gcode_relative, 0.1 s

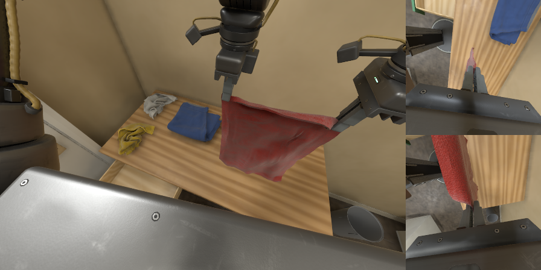R 372 -249 1293, 0 0 -100, 99 -17 0, 5. L 416 12 1296, 0 0 -100, 99 -17 0, 4. Base. Head 12 56. Camera 119 14 1534, 55 12 -83, 21 -98 0

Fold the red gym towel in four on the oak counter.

T1 G91 G1 X-1.8 Y1.0 Z-6.1 A0.0 B0.0 C0.0 S0.0
T2 G91 G1 X-1.2 Y2.7 Z-7.0 A0.0 B0.0 C0.0 S0.0
